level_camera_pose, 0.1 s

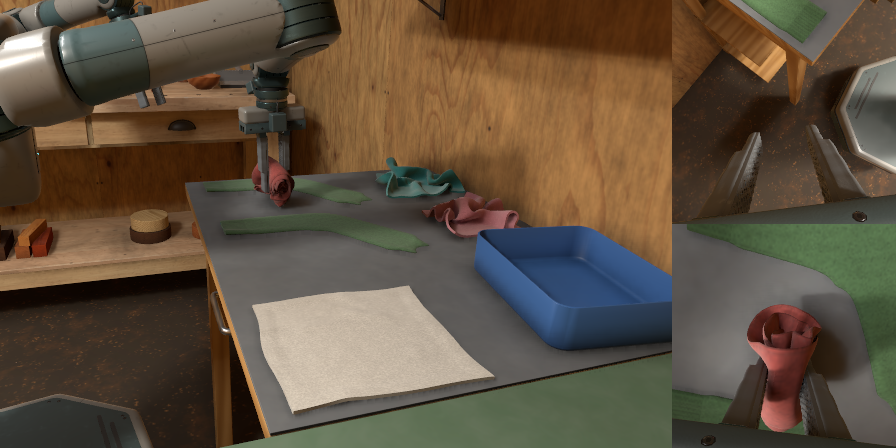R -120 359 1177, 2 100 1, 91 -3 42, 29. L -449 233 1442, 31 94 -15, -42 0 -91, 48. Base. Camera 1203, 1 35 94, 100 -3 0
R470590544502600501591497542029 L388558610531594485458500409048 B500500500

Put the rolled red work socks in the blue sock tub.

R471583543505600502591495540029 L388558611
